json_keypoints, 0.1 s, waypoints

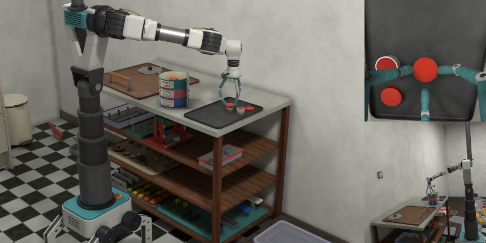R 613 -380 35, 0 0 -100, 50 87 1, 47, tips 0 -31 199, 26 17 199, -24 14 199. Base. Camera -1442 -1841 995, 69 61 -39, 66 -75 0
{"arm": {"points": [612.7, -381.0, 155.5, 596.2, -409.7, 35.3, 629.9, -351.2, 35.7], "thumb": [0.0, -31.3, 199.1], "index": [26.3, 16.7, 199.1], "middle": [-24.2, 13.9, 198.7]}, "base": [0.0, 0.0, 0.000]}

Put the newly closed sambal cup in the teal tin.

{"arm": {"points": [614.3, -380.1, 154.0, 597.8, -407.8, 34.1, 629.6, -352.7, 33.9], "thumb": [0.0, -29.2, 198.8], "index": [24.6, 12.7, 198.5], "middle": [-24.0, 13.7, 198.7]}, "base": [-0.1, 0.6, 0.000]}
